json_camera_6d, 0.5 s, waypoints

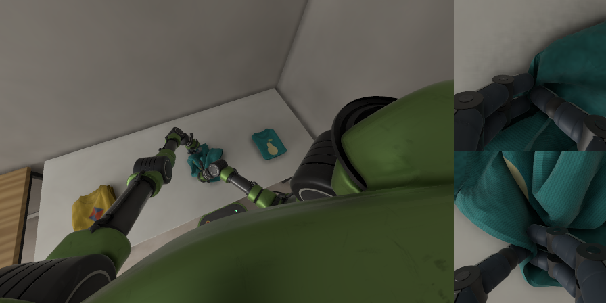R -134 156 945, -13 21 97, 88 -42 21, 0, tips 0 -6 146, 12 6 148, -12 5 146. L -217 7 1039, -1 43 90, 100 -4 3, 0, tips 0 9 146, 12 -6 148, -12 -7 147. Base. Camera 963, 0 -43 -90
{"right": {"position": [-0.134, 0.156, 0.945], "rotation": [-0.453, -0.882, 0.131, 0.883, -0.422, 0.207], "gripper": 0.000, "thumb": [0.000, -0.006, 0.146], "index": [0.012, 0.006, 0.148], "middle": [-0.012, 0.005, 0.146]}, "left": {"position": [-0.217, 0.007, 1.039], "rotation": [-0.052, -0.903, 0.426, 0.999, -0.044, 0.029], "gripper": 0.000, "thumb": [0.000, 0.009, 0.146], "index": [0.012, -0.006, 0.148], "middle": [-0.012, -0.007, 0.147]}, "base": [0.000, 0.000, 0.000]}

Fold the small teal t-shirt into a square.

{"right": {"position": [-0.135, 0.156, 0.945], "rotation": [-0.452, -0.882, 0.131, 0.883, -0.422, 0.207], "gripper": 0.000, "thumb": [0.000, 0.022, 0.129], "index": [0.012, -0.018, 0.135], "middle": [-0.012, -0.015, 0.135]}, "left": {"position": [-0.215, 0.007, 1.039], "rotation": [-0.052, -0.903, 0.427, 0.999, -0.044, 0.028], "gripper": 0.000, "thumb": [0.000, -0.018, 0.132], "index": [0.012, 0.017, 0.136], "middle": [-0.012, 0.017, 0.137]}, "base": [0.000, 0.000, 0.000]}
